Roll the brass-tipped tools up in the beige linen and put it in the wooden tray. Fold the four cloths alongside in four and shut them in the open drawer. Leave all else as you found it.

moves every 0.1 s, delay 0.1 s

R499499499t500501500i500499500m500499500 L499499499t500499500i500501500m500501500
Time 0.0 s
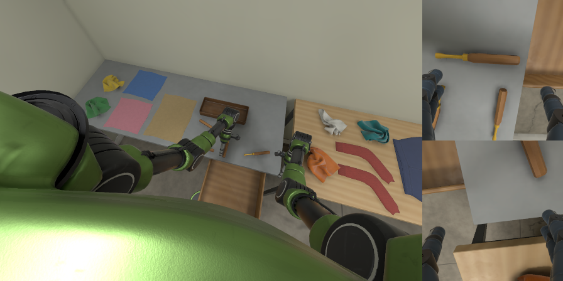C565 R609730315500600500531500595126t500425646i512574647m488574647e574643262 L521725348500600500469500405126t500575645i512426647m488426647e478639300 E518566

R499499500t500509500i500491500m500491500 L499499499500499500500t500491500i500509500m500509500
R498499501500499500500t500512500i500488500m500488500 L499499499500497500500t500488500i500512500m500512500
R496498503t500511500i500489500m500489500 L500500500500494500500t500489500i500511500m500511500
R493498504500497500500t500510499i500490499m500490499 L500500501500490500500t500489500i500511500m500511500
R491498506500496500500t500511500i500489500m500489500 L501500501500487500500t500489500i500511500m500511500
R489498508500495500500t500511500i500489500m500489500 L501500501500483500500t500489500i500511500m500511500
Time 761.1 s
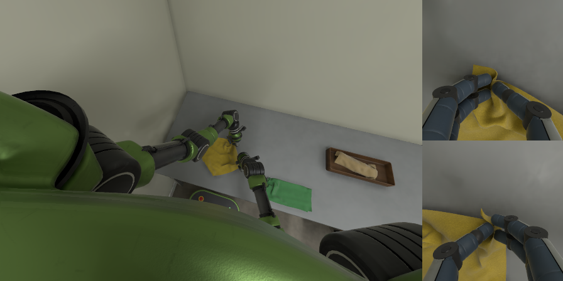C565 R545724314503600508529507405000t500493646i512507648m488507647e559648209 L537733354500600500555500416000t500508647i512490648m488492648e483634308 E518566

Li500500499m500505499
Lt500493497i500505498m500503498
Lt500490496i500508497m500505497
Lt500488495i500509497m500507497
hold
hold
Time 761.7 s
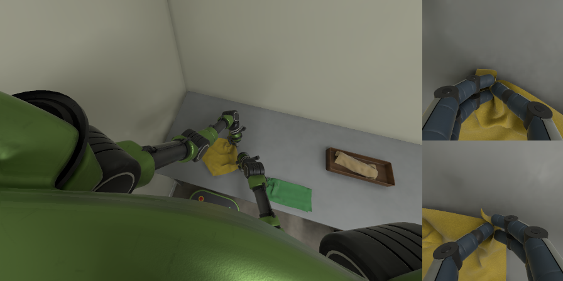C565 R545724314503600508529507405000t500493646i512507648m488507647e559648209 L537733353500600500554500416000t500507645i512494646m488494646e483634308 E518566

R499497499 L498500498e500497501
R499490499e500491501 L498493498e500490501
R500482499e500482501 L498484498e500482501
R500475500e500476501 L499475499m500507497e500475500
R500474499e500474501 L499474498e501472502
R499479499e500479501 L499479498e501477502
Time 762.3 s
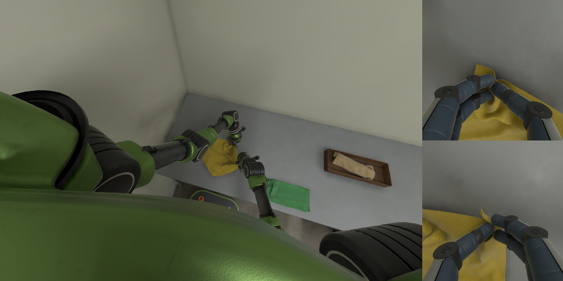C565 R545724313503600508529507405000t500493646i512507648m488507647e559648209 L536734353500600500554500416000t500507645i512494646m488495647e483634307 E518566

Le502485502
hold
hold
hold
hold
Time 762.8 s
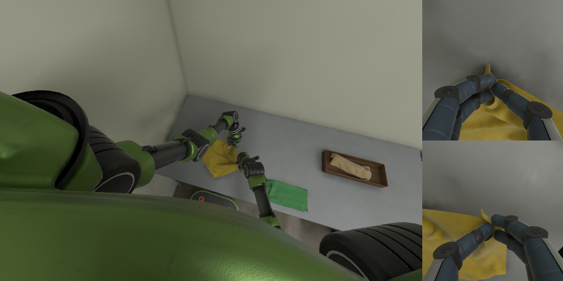C565 R545724314503600508529507405000t500493646i512507648m488507647e559648209 L537734353500600500554500416000t500507645i512494646m488495647e483634308 E518566

hold
hold
L499497499
R500498500 L498494499500499500500
R500497500 L497489499500498500500
R500495500 L495485499500497500500
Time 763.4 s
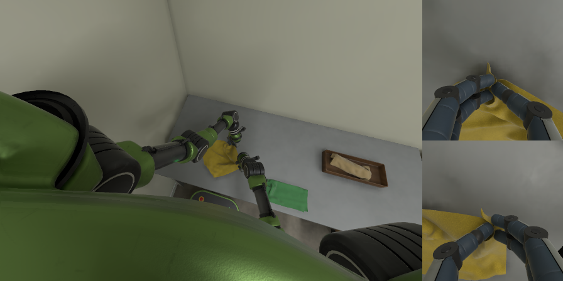C565 R545724314503600508529507405000t500493646i512507648m488507647e559648209 L536733353500600500555500416000t500507645i512494646m488495647e482634307 E518566

R500493499 L494480498500496500500
R500492499 L493477497500495500500
R500491499 L493476496500494500500
R500490499 L492476496500494500500
R501489500 L492476495500494500500
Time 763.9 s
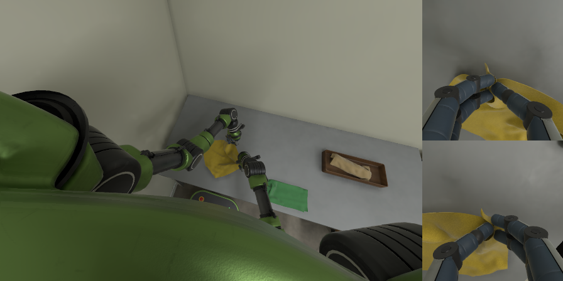C565 R545721314503600508529507405000t500493646i512507648m488507647e559648208 L534725352500600500560500420000t500507645i512494646m488495647e477640300 E518566

R501488500 L491476495501493500500
R501487499501499500500 L490477494502491499500
R500485498502498499500 L489477493503490498500
R500484497502498499500 L488478491503489498500
R500483497502497499500 L487479490504488498500
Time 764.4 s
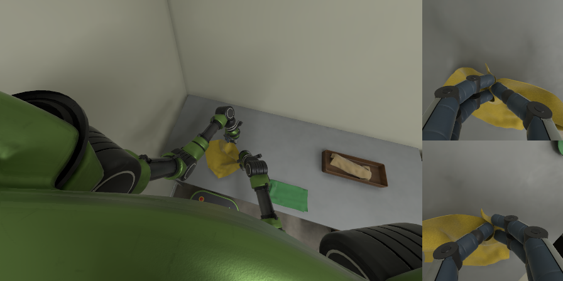C565 R546716314503599510531508405000t500493646i512507648m488507647e559648207 L530715350501600502570501428000t500507645i512494646m488495647e470645292 E518566

R501482497502497499500 L486480489504488498500
R501481498502497499500 L486481489504488498500
R501480497502498499500 L486482488504488498500
R500480496502498499500 L486482487504488498500
R500479496502498499500 L486482486504488497500
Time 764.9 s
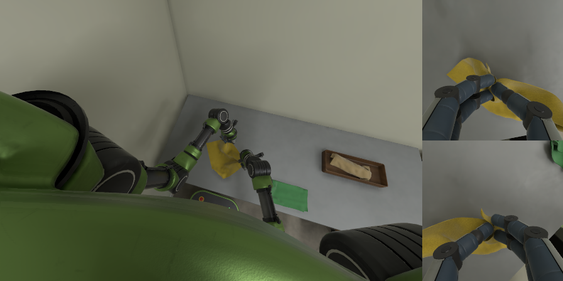C565 R546708313504599513534510407000t500493646i512507648m488507647e559647204 L525707346503600508581502441000t500507645i512494646m488495647e462649281 E518566

R500479497502497499500 L486482486504488497500
R500479497502497499500 L486482486504488498500
R500479497502497499500 L487482486504488498500
R500479497502497499500 L488481486503488498500
R499479497 L489481486503488497500
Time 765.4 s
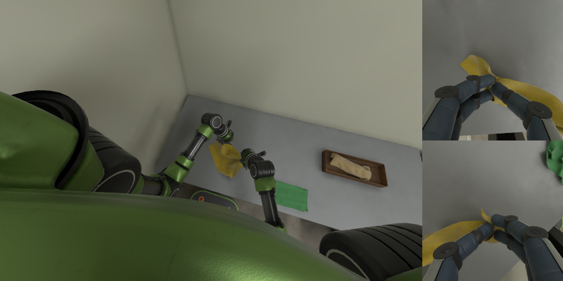C565 R547700312505599516538513408000t500493646i512506648m488507647e559646201 L519699341505599515590502457000t500507645i512494646m488495647e454651269 E518566

R499479498502498499500 L489480486502488497500
R499479498502497499500 L489480486502489497500
R499480498502497498500 L490480487502489497500
R498480498501497499500 L490480487501489497500
R498480498501497499500 L490480486501489498500
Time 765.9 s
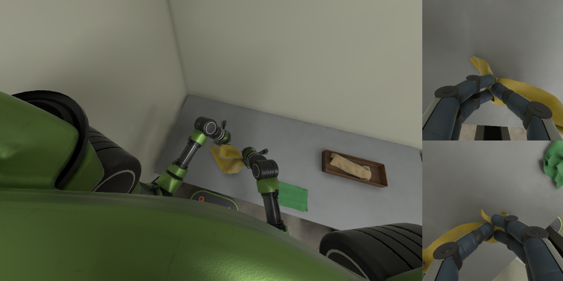C565 R546691312506598519542515411000t500493646i512506648m488507647e560646200 L515690335507598519597499474000t500506645i512494646m488494647e447650258 E518566

R498480498501497499500 L490479486501489498500
R498480498501497499500 L491479486502490497500
R498479498501497499500 L491480486502490497500
R498479499501497499500 L491480486501490497500
R498479499502498499500 L491480486501489497500
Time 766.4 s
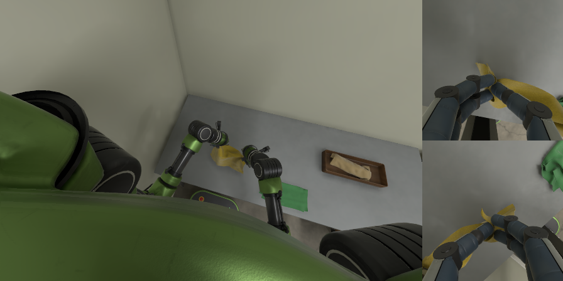C565 R546682311506598520546515413000t500493646i512506648m488507647e560646200 L511682330507597522599495489000t500506645i512494646m488494647e442649251 E518566

R497480499502498499500 L491479486501489497500
R497480499501498499500 L492480486501490498500
R497481499501497499500 L493481486501491498500
R498483499 L494483488501492498500
R498487499501498499500 L495487491501493498500
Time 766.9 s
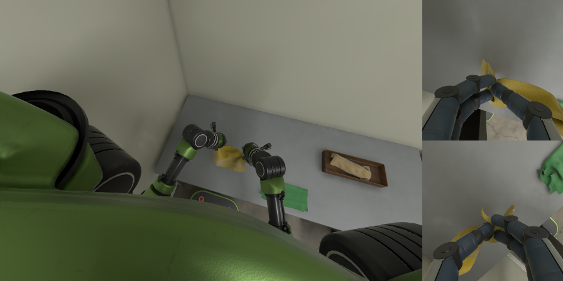C565 R545675311507597522549516414000t500493646i512506648m488507647e560646201 L508675325507597524600492502000t500506645i512494646m488494647e438648246 E518566

R499491499 L497491494
L498496496
L499498498
hold
hold
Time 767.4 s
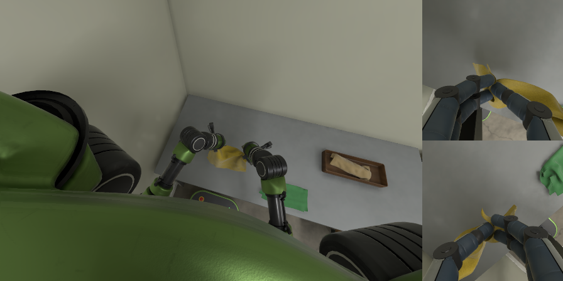C565 R545672311507597523550516415000t500493646i512506648m488507647e561646202 L507672323508597525599490507000t500506645i512494646m488494647e435647243 E518566

hold
hold
hold
hold
hold
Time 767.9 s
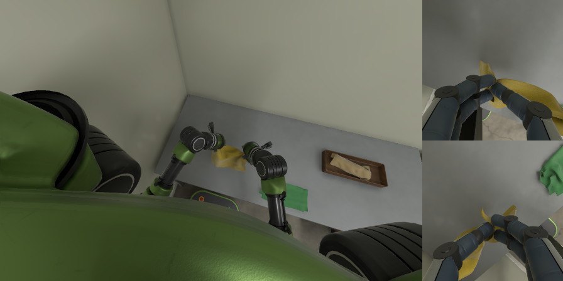C565 R545672311507597523550516415000t500493646i512506648m488507647e560646202 L507672323508597525599490507000t500506645i512494646m488494647e435647243 E518566

L501500499
hold
hold
hold
hold
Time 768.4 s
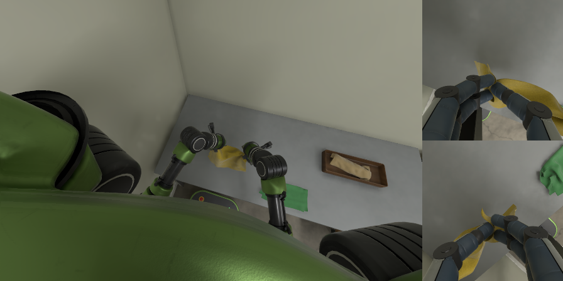C565 R545672311507597523550516415000t500493646i512506648m488507647e560646202 L507672323508597525599490507000t500506645i512494646m488494647e435647243 E518566

hold
hold
hold
hold
hold
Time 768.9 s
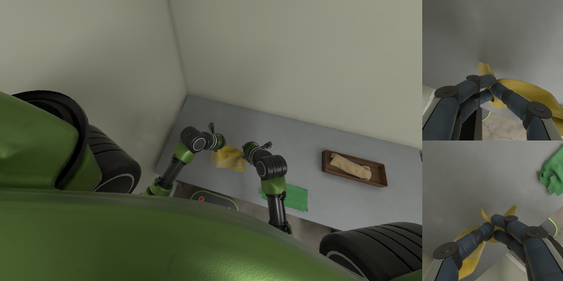C565 R545672311507597523550516415000t500493646i512506648m488507647e560646202 L507672323508597525599490507000t500506645i512494646m488494647e435647243 E518566

hold
hold
hold
hold
hold
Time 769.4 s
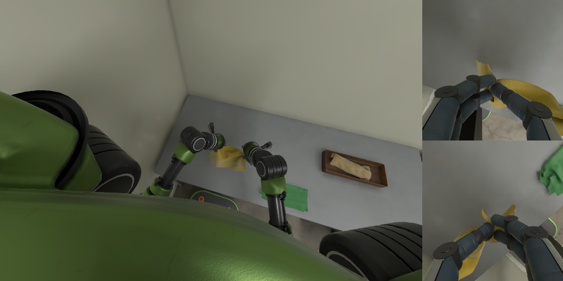C565 R545672311507597523550516415000t500493646i512506648m488507647e560646202 L507672323508597525599490507000t500506645i512494646m488494647e435647243 E518566

hold
B498500500
B489498500
B475494500
B461491500
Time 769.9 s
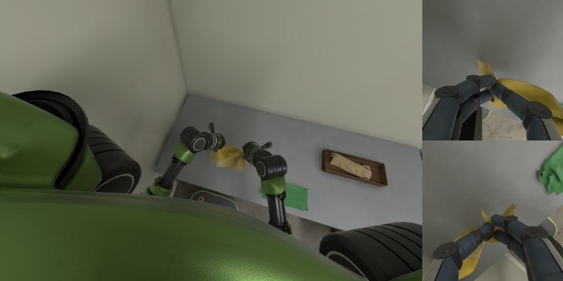C565 R545672310507597523550516415000t500493646i512506648m488507647e560646200 L507672322508597524599490507000t500506645i512494646m488494647e435647242 E518566

B451489501
B447489501
B449489500
B457491500
B470494500
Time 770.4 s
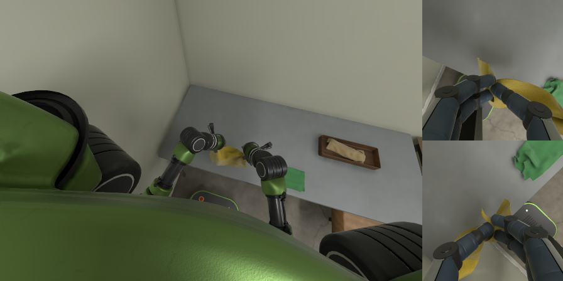C565 R545671312508597524551517415000t500493646i512506648m488507647e561646207 L507671324508596525599490507000t500506645i512494646m488494647e435647248 E518566

B487497500
hold
hold
hold
hold
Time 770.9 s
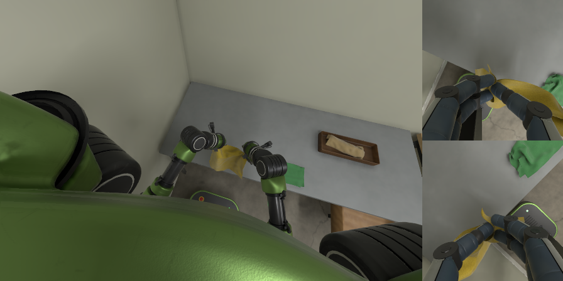C565 R545672311507597523550516415000t500493646i512506648m488507647e560646201 L507672323508597524599490507000t500506645i512494646m488494647e435647242 E518566

hold
R499498495
hold
hold
hold
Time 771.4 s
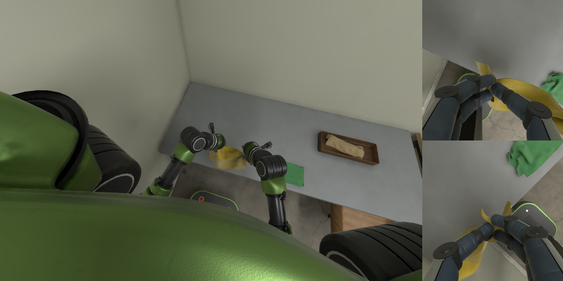C565 R545672311507597523550516415000t500493646i512506648m488507647e561646202 L507672323508597525599490507000t500506645i512494646m488494647e435647244 E518566

hold
hold
hold
hold
hold
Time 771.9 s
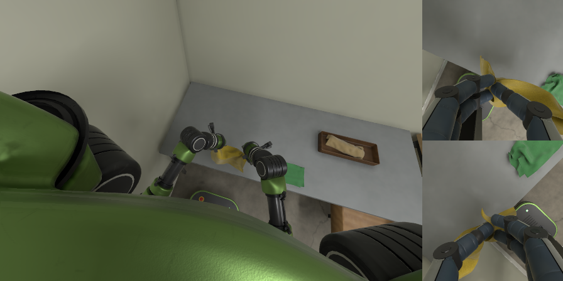C565 R545672311507597523550516415000t500493646i512506648m488507647e561646202 L507672323508597525599490507000t500506645i512494646m488494647e435647243 E518566

hold
R499500498 L499500498
R499500494 L498500494
R497500487499499500500 L495500488499500500500
R496501481499498500500 L493501482
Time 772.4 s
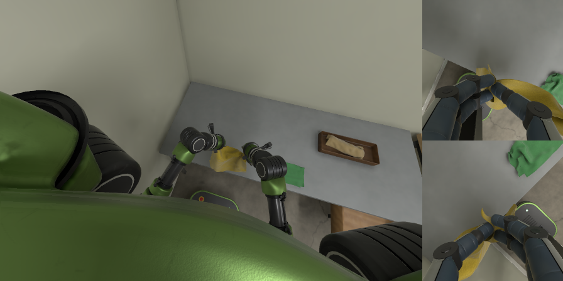C565 R544672310507597523551516415000t500493646i512506648m488507647e561646201 L507672322508597525599490507000t500506645i512494646m488494647e434647243 E518566

R495503476499497500500 L490503477498500501500
R494505472498497500500 L489505473498500501500
R494508471498496500500 L489508472497500501500
R494512472498496500500 L489512473497500501500
R495517476498497500500 L491517477497500501500
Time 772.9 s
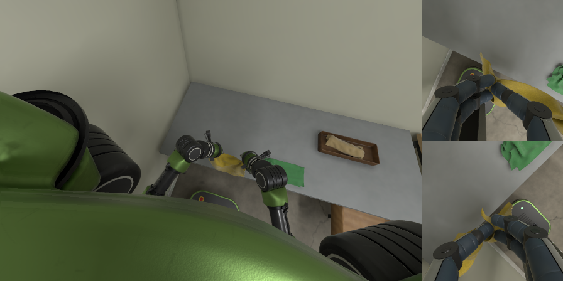C565 R542674300507598521554514417000t500493646i512506648m488507647e564642193 L503674312507597522599492507000t500506645i512494646m488494647e427643237 E518566

R496521480497498501500 L492522481497500501500
R497526485 L494526486
R498529488498500501500 L495529489497500500500
R498530492498500500500 L497530493498500500500
R499531495 L498531495
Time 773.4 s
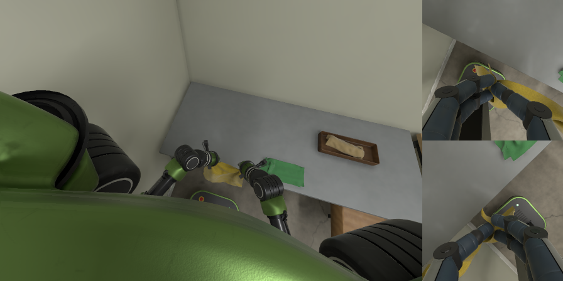C565 R541684293505598518556512418000t500493646i512506648m488507647e567638185 L500684305506598518599493507000t500506645i512494646m488494647e421639232 E518566

R499531497499500500500 L499531498
R500531499 L500531499
R500531499 L500531499499500500500
R500531500 L500531500
R500531500 L500531500
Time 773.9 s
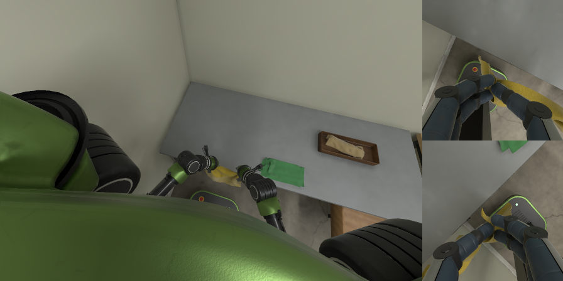C565 R540697292505598517556511418000t500493646i512506648m488507647e568638184 L500697304505598517599493507000t500506645i512494646m488494647e420639231 E518566

R500531500 L500532500
R500532500 L500532500
R500532500 L499532500
R500531500 L500531500
R500531501 L500531501
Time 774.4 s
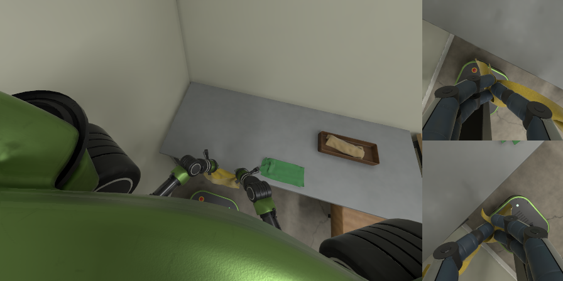C565 R540711292505598517556511418000t500493646i512506648m488507647e568639186 L499711305505599516599493507000t500506645i512494646m488494647e421640232 E518566

R501530504 L501530504
R502530507 L502530507
R504529511 L503529511
R505527514 L504527514
R506524517 L505524518
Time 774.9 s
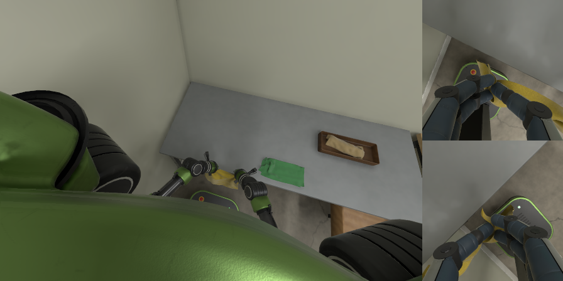C565 R541723294505598517556511418000t500493646i512506648m488507647e566641190 L500723307505598516599493507000t500506645i512494646m488494647e425642235 E518566

R506521521 L506521521
R507517524 L507517524
R507514525 L508513525
R506508518 L506508518
hold
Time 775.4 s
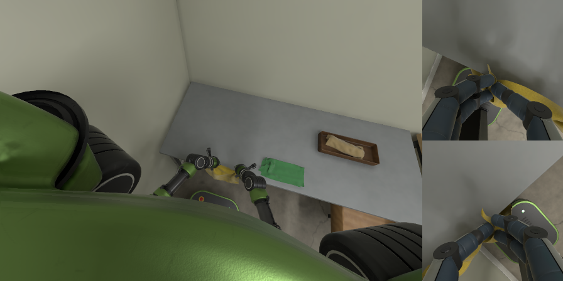C565 R544731304505598517556511418000t500493646i512506648m488507647e560645199 L503731316506599516599493507000t500506645i512494646m488494647e433646241 E518566

hold
hold
hold
R503502509 L502502509
R505505519 L506505519
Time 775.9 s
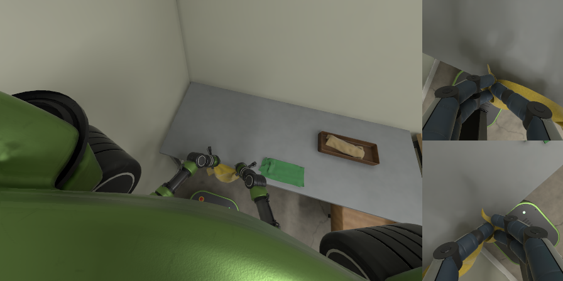C565 R545732306505598517556511418000t500493646i512506648m488507647e559646202 L504732318505598516599493507000t500506645i512494646m488494647e436647243 E518566

R508506527 L508506528
R509506530 L509505530
R509504530 L509504530501500500500
R509503529501500500500 L509503529
R509502529 L509502529
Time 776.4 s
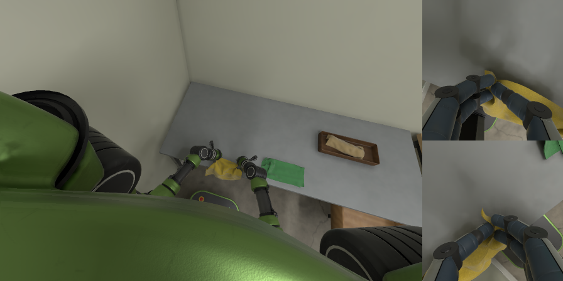C565 R548734316505598517556511418000t500493646i512506648m488507647e557649210 L507734329506598517599493507000t500506645i512494646m488494647e442649249 E518566

R509501529 L509501529501500500500
R509501530501500499500 L509501529501500500500
R509501529 L509501529502500500500
R509501529502500499500 L509501530
R509501529 L509500530
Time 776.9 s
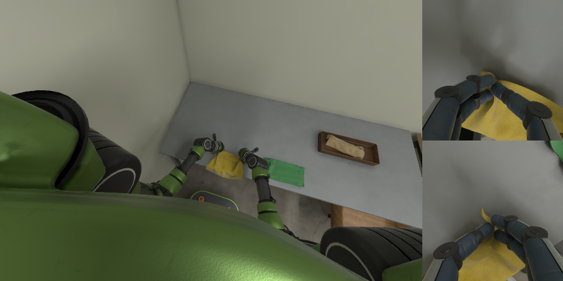C565 R552735329506598518556512418000t500493646i512506648m488507647e556650222 L511735341506598518599493507000t500506645i512494646m488494647e448650259 E518566

R509501529 L509500529501500499500
R509500529501500500500 L508501528
R509501529502500500500 L508502529502500499500
R509501529 L508502529
R508502529502500499500 L509502529503500499500
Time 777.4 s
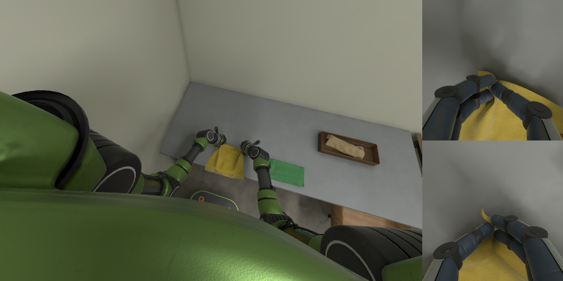C565 R556736342506598520556514418000t500493646i512506648m488507647e557650237 L515736355507598520599492507000t500506645i512494646m488494647e456650272 E518566

R508502529503500499500 L509502529
R509502529503500499500 L509502529503500500500
R509503529503500499500 L509502529503499499500
R509503529503500499500 L509503528
R509503529 L508503529503500499500
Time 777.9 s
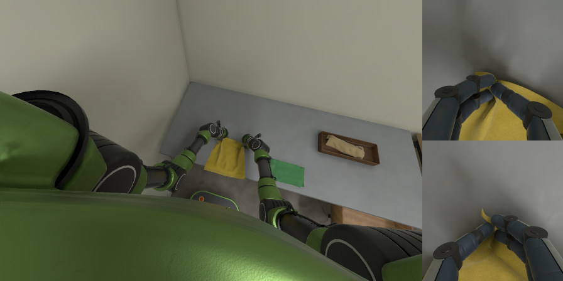C565 R560737353507597523556515419000t500493646i512506648m488507647e558649247 L519737366507597523599491507000t500506645i512494646m488494647e460649281 E518566

R509503529503500499500 L509503529
R509503528 L508503528503500499500
R508503526503500499500 L508503526503500499500
R507502523 L507502523
R505502517 L505501518502500500500
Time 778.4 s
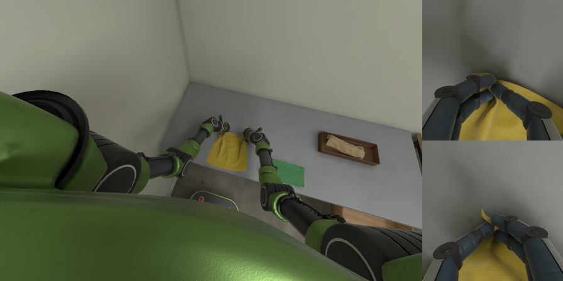C565 R563739365508596527556518419000t500493646i512506648m488507647e560645260 L522739378509596527599489507000t500506645i512494646m488494647e466645293 E518566

R504501511 L504500512
R502500505501500500500
hold
hold
hold
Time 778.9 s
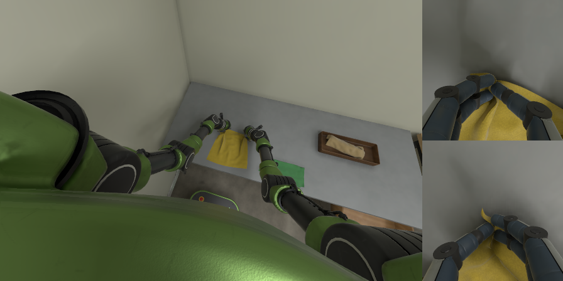C565 R565740370508596528556519420000t500493646i512506648m488507647e561643267 L523740382508596528599489507000t500506645i512494646m488494647e469642299 E518566

hold
hold
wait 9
R501499499t500509496i500492496m500495498 L498500500t500493497i500503499m500505498
R502500500t500497499i500504499m500505500 L497500500t500505499i500493500m500494499
R503500500t500482499i500518499m500517500 L496500501t500519500i500481501m500481500
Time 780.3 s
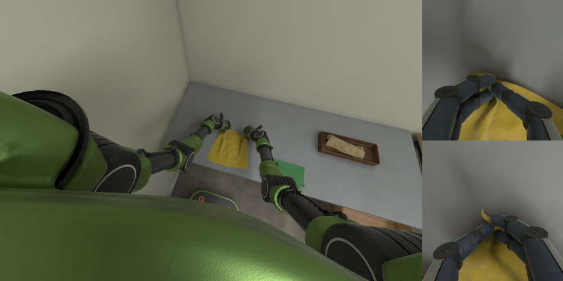C565 R565740370508596528556519420000t500493646i512506648m488507647e561643267 L523740382508596528599489507000t500506645i512494646m488494647e469642300 E518566

R503500500t500476500i500523499m500522500 L495500501t500524501i500477501m500476500
R503500500i500520500 L495501501t500520501
R503500500 L495501501t500510500m500490500
R503500500 L495500501
R503500500 L495500501
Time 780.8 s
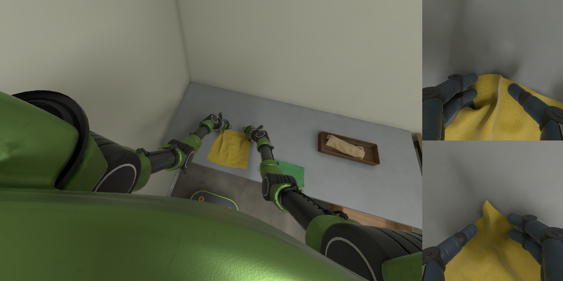C565 R566740370508596528556519420043t500469646i512529647m488529647e562642269 L522740383509596528599489507043t500530646i512471647m488471647e468641301 E518566

R503500500 L495500500
R503500499 L496501500
R502500499 L497500500
hold
hold
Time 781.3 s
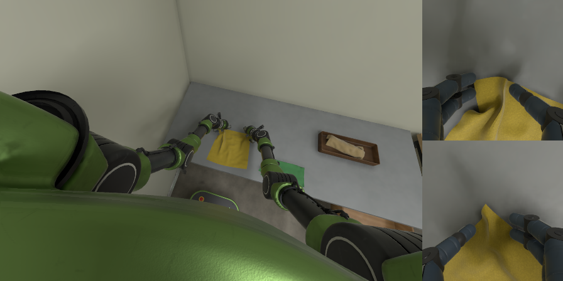C565 R567741370508596528556519420044t500469646i512530647m488530647e562642270 L520741384509596528599489507044t500531646i512470647m488470647e468641301 E518566

hold
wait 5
R500496499500499499500 L499495498500501500500
R500492498499498499500 L498491498500502500500
R501485498499495499500 L498485498500504501500
R501478497498492499500 L497478499499506502500
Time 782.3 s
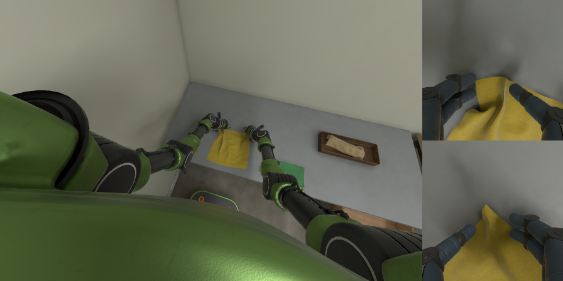C565 R567739370509596528558518421044t500469646i512530647m488530647e562642268 L519739384509596528599490505044t500531646i512470647m488470647e467642299 E518566

R501474497497488498500 L497474499499509503500
R501475495496485496500 L496475497498512504500
R500480493496482496500 L496481495498515505500
R499487491496479496500 L497488492498517505500
R498493489496478496500 L497493490499518505500
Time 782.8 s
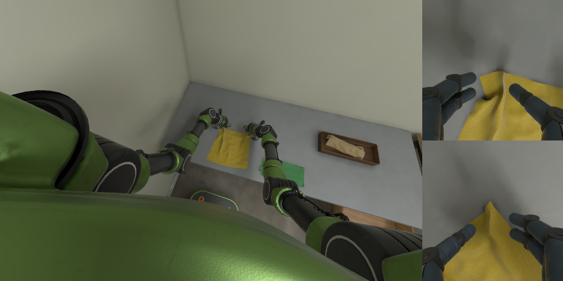C565 R568730368507597525575511435044t500469646i512530647m488530647e563644265 L518730383508597524599495487044t500531646i512470647m488470647e465643298 E518566

R497495488496477495500 L496495489500519504500
R495496486496477496500 L496495487499519504500
R494496484497477496500 L495496485499519504500
R494497483497477496500 L495496483499519505500
R494498481497477496500 L494497482499519505500
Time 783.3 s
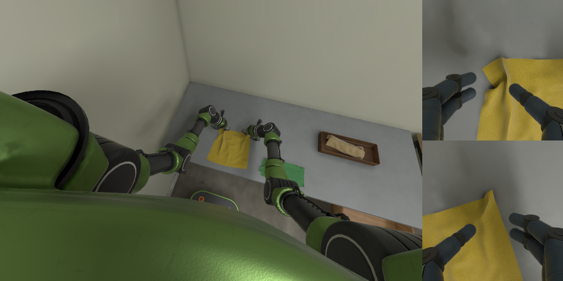C565 R566729363506597523592504460044t500469646i512530647m488530647e563644264 L517729378508597522593500463044t500531646i512470647m488470647e465643297 E518566

R494498481496477496500 L495498482499519505500
R494498481496477496500 L495498482499519505500
R494498482496477496500 L495499482499519505500
R494498482496477495500 L494499482499519505500
R494498482497477496500 L495498483500519504500
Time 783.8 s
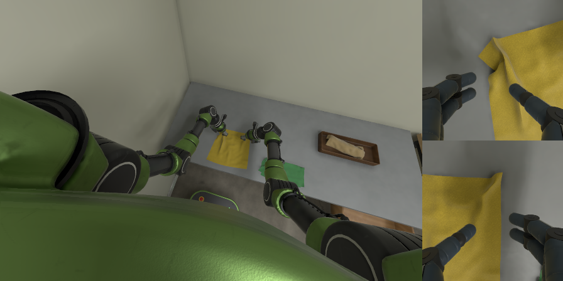C565 R563728355505598519600496496044t500469646i512530647m488530647e563644263 L514728370506598518577507437044t500531646i512470647m488470647e465644295 E518566

R494498482497477496500 L495498483500519504500
R495499483497477496500 L495499484500520504500
R495499485497477495500 L495499485500520505500
R495499486498477495500 L496500486500520505500
R495499486499477495500 L496500486501521504500
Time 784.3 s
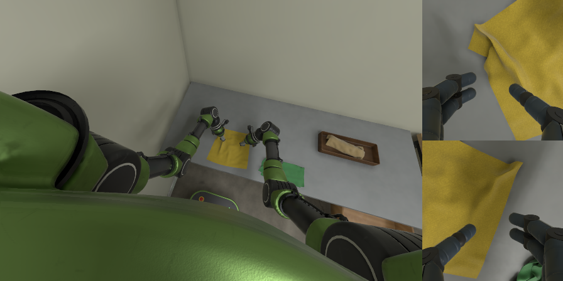C565 R561728349505598517596490526044t500469646i512530647m488530647e562645263 L512728364506598517558511419044t500531646i512470647m488470647e465645294 E518566

R495500486499477496500 L496500486501521504500
R495500486499477496500 L496499485502521504500
R495500486499477495500 L496499486502521504500
R495500486499477495500 L496499486502521504500
R495500487499477495500 L496500487502521504500
